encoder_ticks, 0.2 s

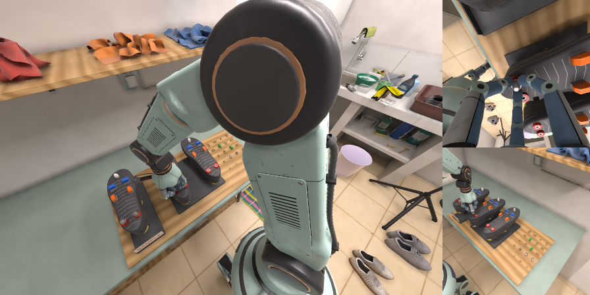R joints -23 11 121 -4 42 77, 355 153 175, 0 0 -100, 62 -78 0, 13, tips 0 -14 146, 14 4 146, -11 10 146. Torso joints 285. Base. Camera 35 163 714, 53 -40 -75, -60 -80 0
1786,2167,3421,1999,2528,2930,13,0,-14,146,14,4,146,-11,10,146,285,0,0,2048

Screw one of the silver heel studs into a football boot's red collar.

1785,2164,3424,1998,2528,3056,0,0,-3,140,-6,2,136,1,-6,136,285,0,0,2048
